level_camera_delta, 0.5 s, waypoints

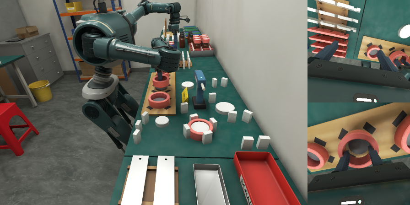R 3 446 974, 0 100 -1, -10 -1 -100, 52. L 124 306 1245, 2 100 -2, -10 -1 -99, 110. Base. Camera 513, -4 52 85, 100 8 0

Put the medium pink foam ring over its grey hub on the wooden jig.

R500517499500500500502 L500500500 B500500500
